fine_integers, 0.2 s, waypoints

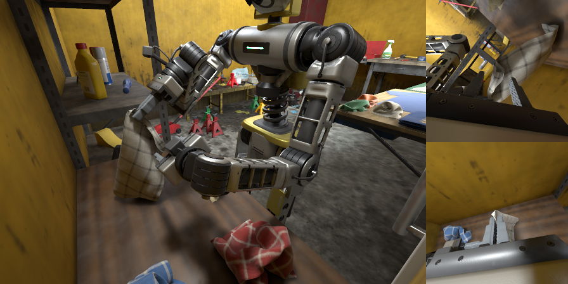R 492 5 1097, 80 2 -60, -2 -100 -7, 4. L 444 67 1015, 3 -98 -21, 89 12 -44, 54. Base. Camera 580 517 1269, -46 -76 -46, -85 52 -2
49171,515,109697,-27648,796,-13784,353,44428,6656,101528,10365,17363,-13857,5447,0,0,0

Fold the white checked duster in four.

49178,546,109720,-27639,805,-13784,0,44527,5156,101229,10364,17370,-13853,5447,-18,1,0
